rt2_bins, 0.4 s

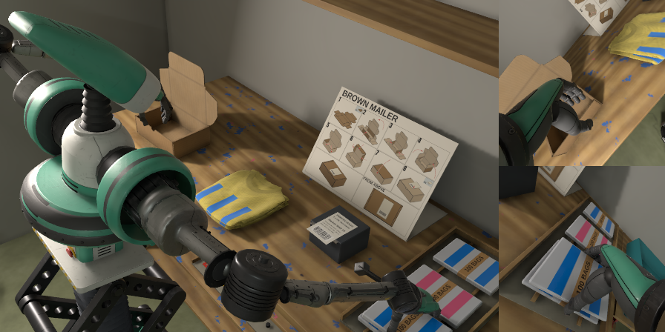R 458 -582 36, -1 0 -100, 99 10 -1, 96, tips 15 -18 121, 21 110 122, 4 107 124, -13 107 121, -28 102 103. L 371 371 158, -1 -2 -100, -94 35 1, 45, tips 15 -17 125, 21 -77 125, 4 -77 125, -13 -78 122, -27 -80 109. Base. Camera -338 -1018 1060, 50 64 -58, 79 -62 0

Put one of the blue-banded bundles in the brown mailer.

0 127 129 150 128 128 128 0 128 128 128 128 127 129 128 128 128 128 128 128 128 128 128 128 128 128 128 128 128 135 128 128 128 128 128 128 128 128 128 128 128 128 128 128 128 128 128 128
